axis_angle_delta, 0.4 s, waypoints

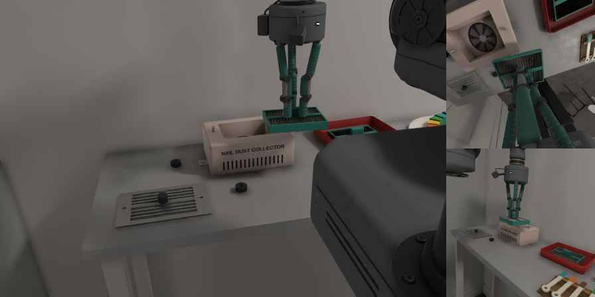R 485 90 154, 0 -1 -100, 41 -91 1, 19. Camera -187 321 417, 89 -11 -44, -15 -99 -5

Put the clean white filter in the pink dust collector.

position: 8.0 6.3 0.4; rotation: 0.00 -0.03 1.00 5.6; gripper: 1.3
